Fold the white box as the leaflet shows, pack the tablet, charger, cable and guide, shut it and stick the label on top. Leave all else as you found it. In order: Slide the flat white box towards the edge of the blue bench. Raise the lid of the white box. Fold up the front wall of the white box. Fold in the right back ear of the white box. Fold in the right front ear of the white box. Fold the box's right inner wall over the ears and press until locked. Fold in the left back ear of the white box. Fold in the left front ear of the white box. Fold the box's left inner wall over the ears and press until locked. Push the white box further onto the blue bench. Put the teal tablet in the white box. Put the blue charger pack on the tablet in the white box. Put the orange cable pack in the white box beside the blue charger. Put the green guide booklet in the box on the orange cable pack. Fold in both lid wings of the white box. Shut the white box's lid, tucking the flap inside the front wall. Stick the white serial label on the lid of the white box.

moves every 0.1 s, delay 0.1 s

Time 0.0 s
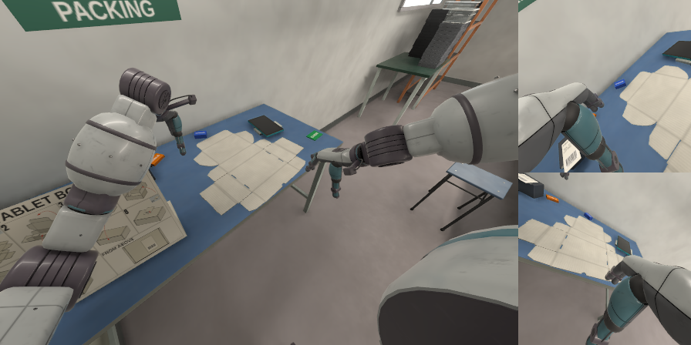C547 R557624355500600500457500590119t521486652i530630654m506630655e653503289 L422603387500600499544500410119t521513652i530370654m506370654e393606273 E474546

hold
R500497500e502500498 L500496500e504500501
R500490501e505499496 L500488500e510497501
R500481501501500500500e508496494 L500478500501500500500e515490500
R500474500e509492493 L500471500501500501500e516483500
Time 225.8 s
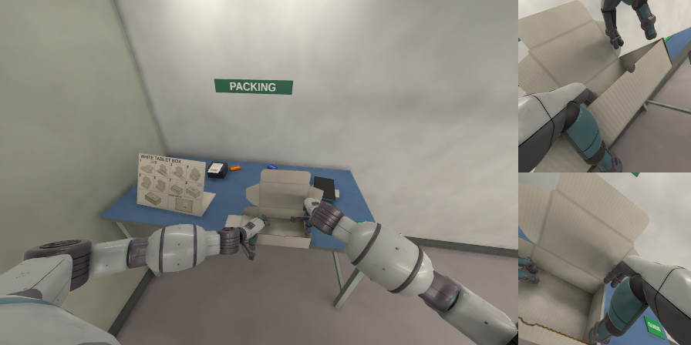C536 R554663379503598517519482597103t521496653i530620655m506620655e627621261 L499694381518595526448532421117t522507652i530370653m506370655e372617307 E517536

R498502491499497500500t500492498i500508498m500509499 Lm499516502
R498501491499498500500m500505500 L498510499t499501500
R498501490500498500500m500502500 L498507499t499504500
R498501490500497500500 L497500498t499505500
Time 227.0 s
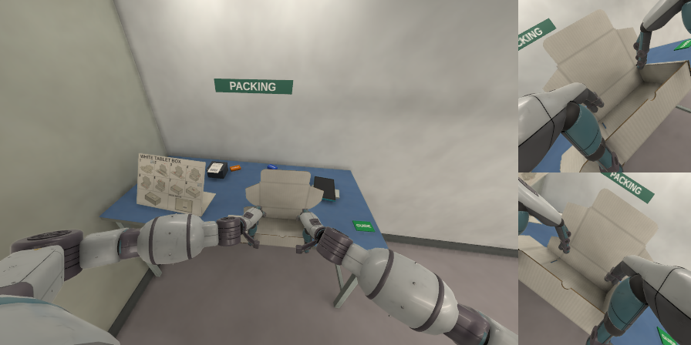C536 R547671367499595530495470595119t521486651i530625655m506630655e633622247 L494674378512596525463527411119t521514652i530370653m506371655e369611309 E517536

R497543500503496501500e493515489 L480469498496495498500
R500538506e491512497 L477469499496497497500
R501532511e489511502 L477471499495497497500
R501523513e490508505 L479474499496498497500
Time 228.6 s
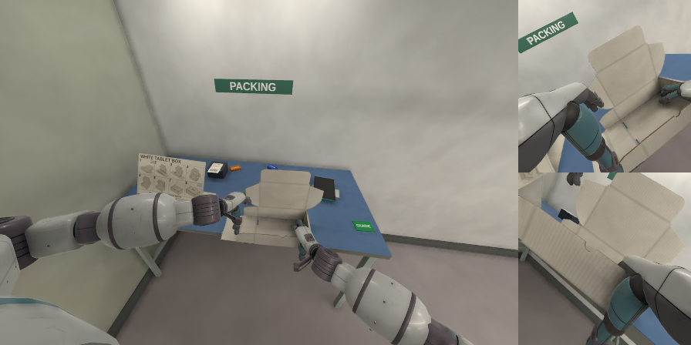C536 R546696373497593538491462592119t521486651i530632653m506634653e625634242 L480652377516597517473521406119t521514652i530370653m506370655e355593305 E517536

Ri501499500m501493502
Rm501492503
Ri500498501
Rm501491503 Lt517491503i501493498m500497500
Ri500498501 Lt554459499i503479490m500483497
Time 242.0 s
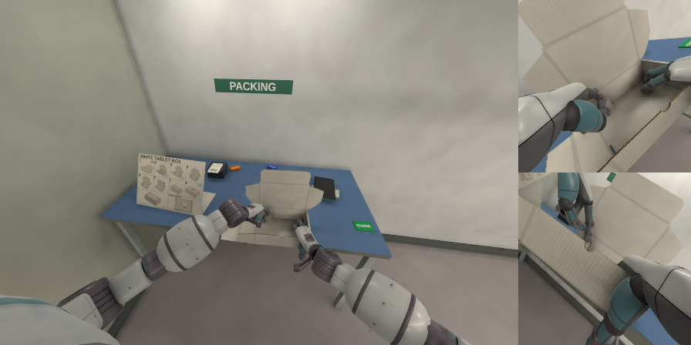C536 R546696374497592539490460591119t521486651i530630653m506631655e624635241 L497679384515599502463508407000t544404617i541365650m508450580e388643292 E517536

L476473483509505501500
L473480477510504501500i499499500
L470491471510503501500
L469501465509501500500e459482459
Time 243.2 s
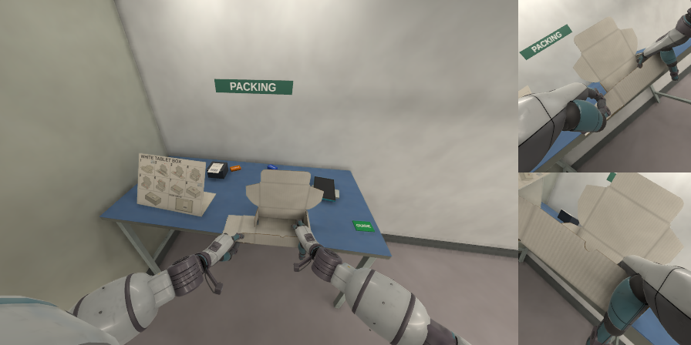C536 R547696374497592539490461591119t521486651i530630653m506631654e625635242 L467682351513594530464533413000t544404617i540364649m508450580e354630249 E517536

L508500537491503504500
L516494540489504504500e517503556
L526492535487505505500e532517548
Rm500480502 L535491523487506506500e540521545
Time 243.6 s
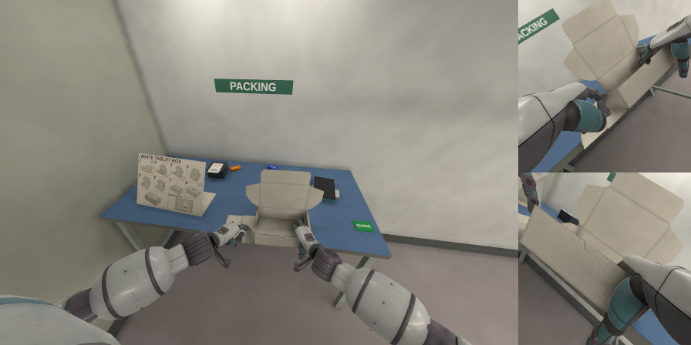C536 R547696374497592539490460591119t521486651i530630653m506630654e625635242 L472681365508598518459519411000t544404617i540365650m508450580e359631265 E517536

L540489512487506506500
L539491498488505506500
L536492487490505505500i501498499
L527494482493504504500
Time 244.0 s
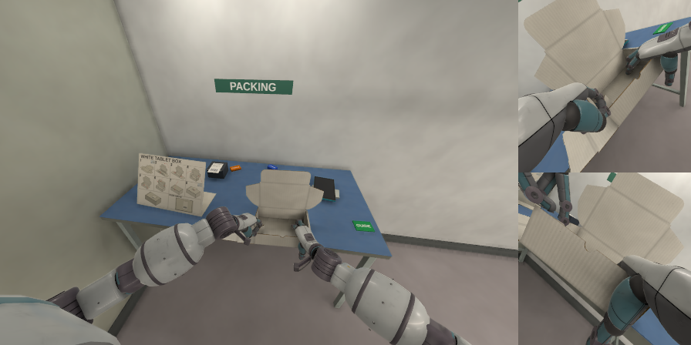C536 R547696374497592540490460591119t521486651i530630653m506630654e625635242 L488677366500600499451499413000t544404617i540365650m508450580e376638284 E517536

Rm501480503 L518494483495502503500
L508488492
L499480504500500500500
L492477512503498499500i500500501
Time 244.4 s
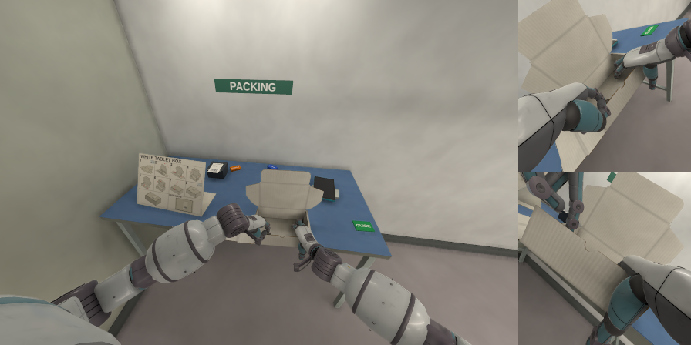C536 R547696374497592540490460591119t521486651i530630653m506631654e625635242 L494673361496600494449493414000t544404617i540363649m508450580e383641289 E517536

L487480512505495498500i500501501
L485489508508491497500
L484497505511488497500
L484502502512487497500
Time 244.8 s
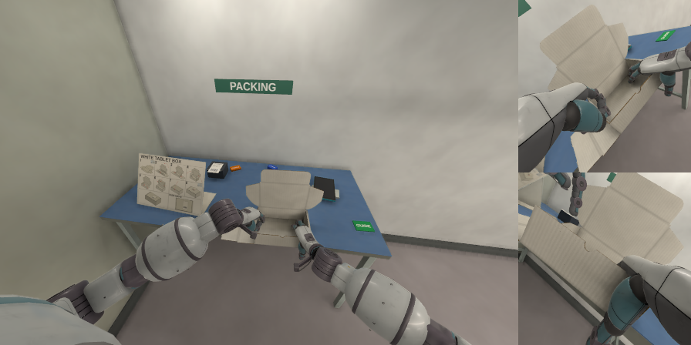C536 R547696374497592540490460591119t521486651i530630653m506630655e625635242 L488665365500600503458503409000t544404617i540364650m508450580e379639288 E517536

L483503502513486497500
Rm500479502 L483504502513486496500
L484505502513486497500e496511466
L485505502513487497500e500512467
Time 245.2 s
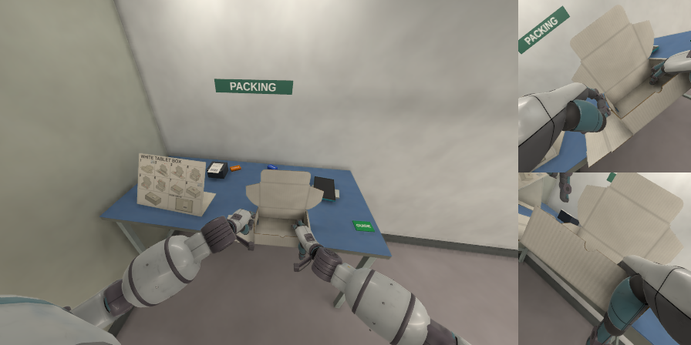C536 R547696374497592540490460591119t521486651i530630653m506631655e625635242 L481666366503598522477522405000t544404617i540364650m508450580e376643275 E517536

L485504502513487497500e504514467
L488504501510490498500
L492503501507493499500
Rm501479502 L496502502504496500500
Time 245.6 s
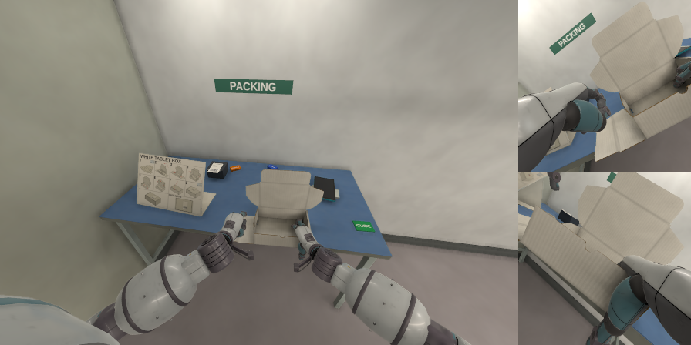C536 R546696374497592540490460591119t521486651i530630653m505630655e625635242 L475666367502593538494538408000t544404617i540364650m508450580e376647262 E517536

L499502501502498500500
hold
Rm501480502
hold
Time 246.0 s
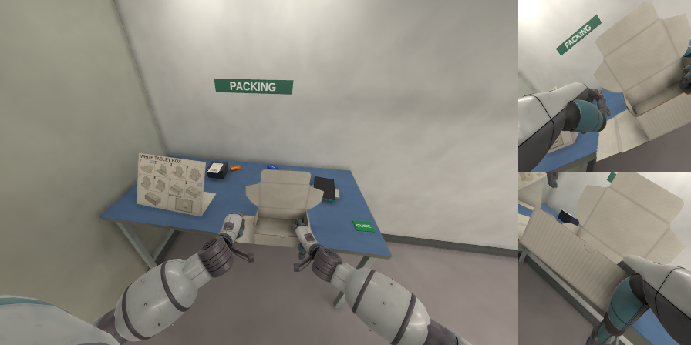C536 R547696374497592539490460591119t521486651i530630653m506630654e625635242 L475666367502591540497540409000t544404617i540364650m508450580e377649258 E517536

hold
L501502502
hold
L501502502
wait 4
Lt500500501
Lt499512513i497501501m500501508
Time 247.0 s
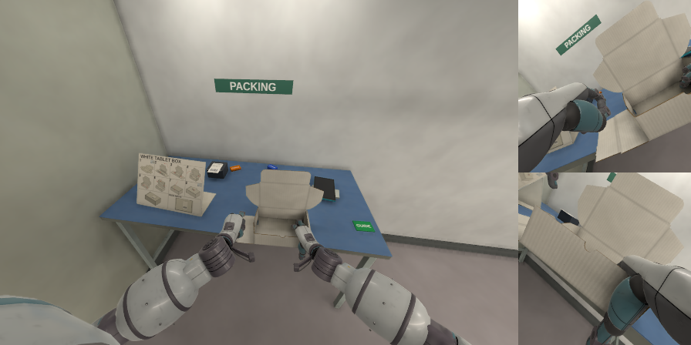C536 R547696374497592539490460591119t521486651i530630653m506630654e625635242 L475667367502591540497540409000t544404617i540364650m508450580e378649259 E517536

Lt494544534i494503503m499494538
Lt488577536i491505503m499466563
Lt482584522i493506503m499428561
Lt483565503
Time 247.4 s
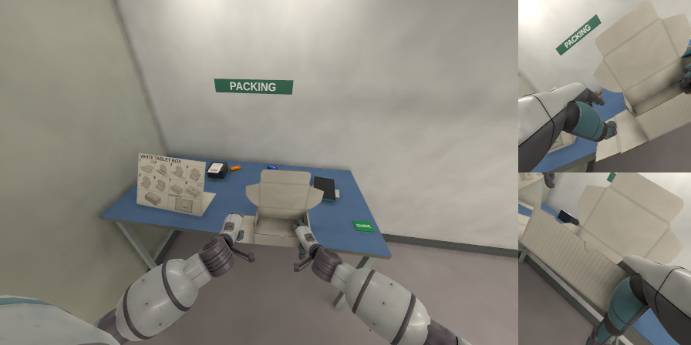C536 R547696374497592539490460591119t521486651i530630653m506630654e625635242 L475667367502591540497540409040t536461655i533367652m507433635e378649259 E517536

Lt489538495i498502501m499461509
Rm501481502 Lm499479500
Lt498507498
Lm500492499
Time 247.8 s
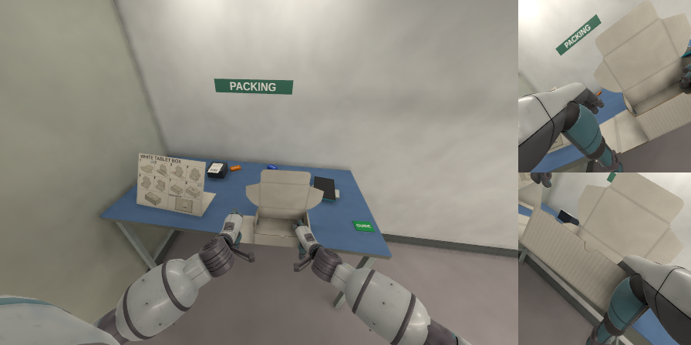C536 R547696374497592539490460591119t521486651i530630653m506630654e625635242 L475667367502591540497540409119t522512652i530370654m506374655e378649259 E517536

hold
hold
hold
hold
hold
hold
hold
hold
hold
hold
Rm500481502
hold
hold
hold
hold
hold
hold
hold
hold
Rm501481502
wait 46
Rm501482501
hold
hold
Rm501481502
hold
Rm501481503
hold
Ri500499500
hold
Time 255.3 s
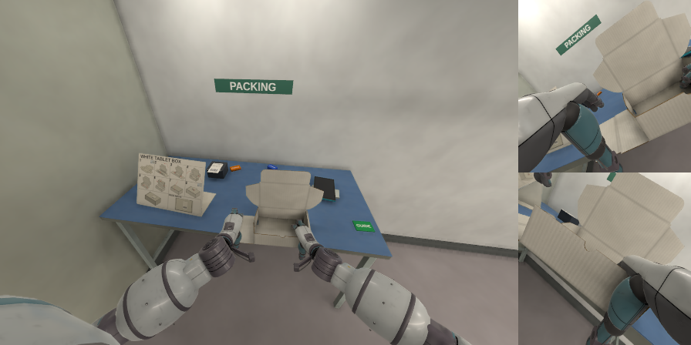C536 R547696374497592539490461591119t521486651i530630653m506631654e625635242 L475667367502591540497540409119t522513652i530370653m506369654e378649259 E517536

Ri500498500
Ri500498501m501480503
Ri499496501
Ri499494502
Ri499493502
Ri500492503
Ri500491503
Ri500490502
hold
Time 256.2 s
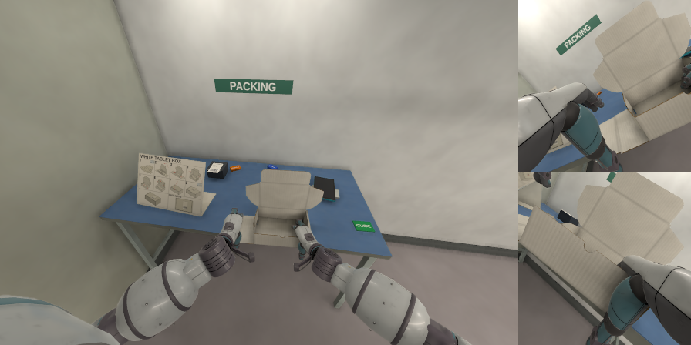C536 R547695374496592539490460591119t521486651i530626655m506630655e625635242 L475667367502591540497540409119t522513652i530370653m506369654e378649259 E517536

Rm500482502
Ri500491502
Ri500489503m500483502
Ri500488503
Rm500484502 Li500503501m500501500
L499501502501500500500t500497501i500507501m500504500
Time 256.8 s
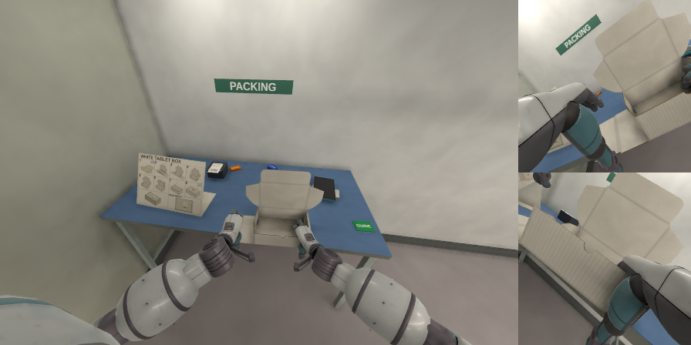C536 R546695374496592540490460591119t521486651i530625655m506629655e625635242 L475667367501591540497540409119t522513652i530370653m506369654e378649258 E517536

L497502502504500500500t500494501i500510501m500507500
L494505503509500500500t500491501i500510500m500510500
Rm501485502 L491507505514500500500t500490500i500510500m500511500
L488509505517500500500t500490500i500510500m500511500e495500470
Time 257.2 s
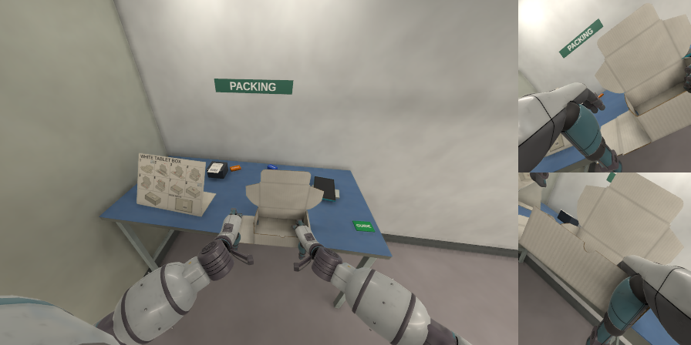C536 R546695374496592540490460591119t521486651i530625655m506629655e625635242 L473667368502589546497546411107t522507653i530381655m506377654e376649255 E517536

Rm501486502 L487510505519500499500t500490500i500505500m500505500e498502467
Rm500486502 L489513504519500499500t500495500i500503500m500505500e505506464
Ri500488502 L492518501519500500500t500499500m500501500e513510463
L495521499520500500500t500492500i500506500m500504500e519512466
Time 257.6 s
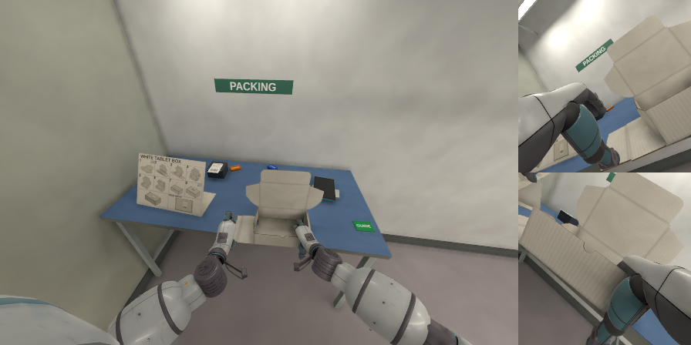C536 R547695374496592540491460591119t521486651i530625655m506629655e625635242 L468671371502574568498568426087t522495653i530390655m506387654e376650242 E517536

Rm500487501 L498527496519500500500t499499500i500501500m500502500e520512474
L501527498518500500500t500496500i500502500e517510488
Ri500487503m500487501 L502524502516500499500t500502500i500497500m500501500
L503518509512500499500
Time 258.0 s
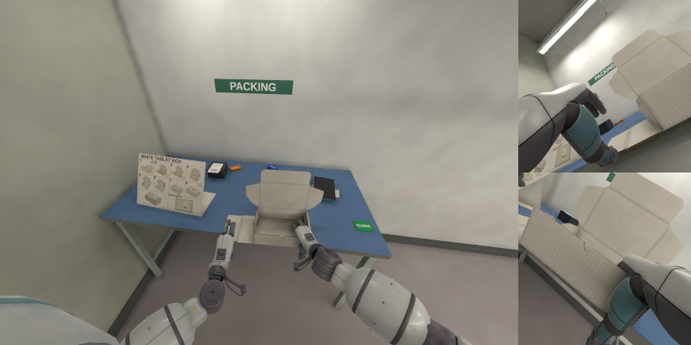C536 R547696374496592539491460591119t521486651i530625655m506629655e625635242 L467679370503552586498586448080t521492653i529393655m506390654e383654232 E517536

Rm500488502 L503513515506500500500
Ri500488503 L503502519502502500500
Rm500489502 L501492518500504498500
L499481514499508496500
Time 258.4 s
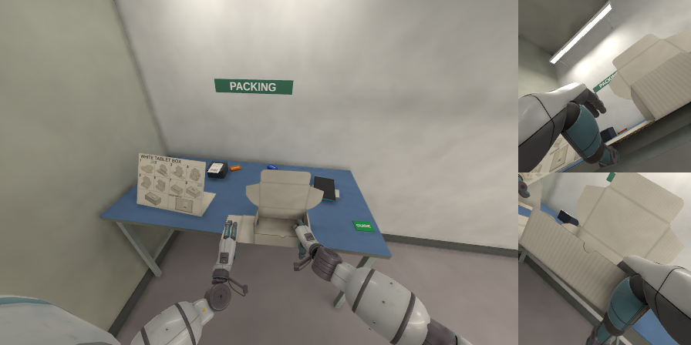C536 R546696374496592539490460591119t521486651i530625655m506629655e625635242 L468683376504541591498591459082t521493653i530391655m506390654e386656238 E517536

L498470509499512495500
Ri500488502 L500462506500511495500
L504459505500508496500
Ri501489502m501489501 L510460504499504498500t499497500
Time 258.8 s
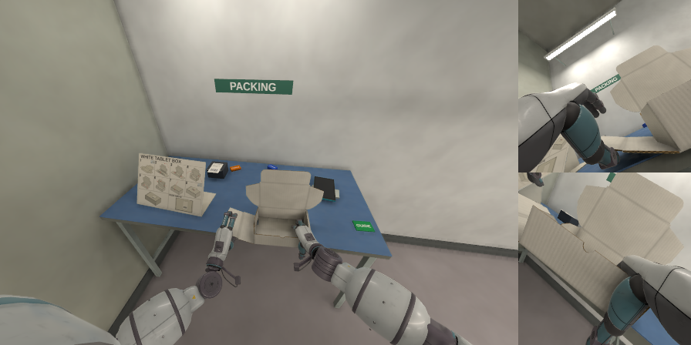C536 R547696374496592539490460591119t521486651i529625655m506629655e625635242 L469671380519540589499591459084t522495653i530391655m506390654e377650243 E517536

Rm501490501 L516462504498500499500t499496500
Ri500488502 L520469505494498498500
Ri500487503 L521476507490497497500
L522483508486498497500t501497500
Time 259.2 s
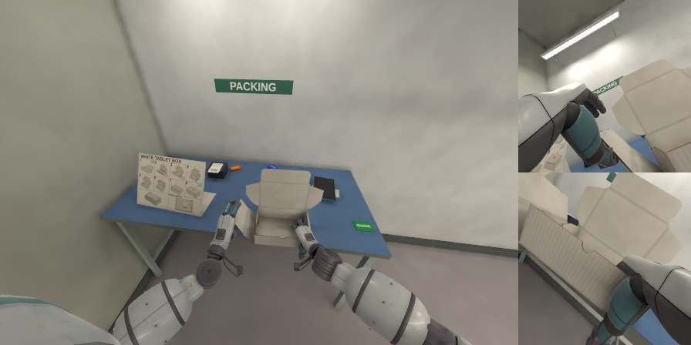C536 R547696374496592539491461591119t521486651i530625654m506630654e625635242 L474656381522544587500589455083t520494653i530391655m506390654e378651244 E517536

Ri500486503m500490502 L523490509483499496500e507502530
Ri500487503 L523494508482499496500e504498536
L521497507483500497500
L517499505487500498500
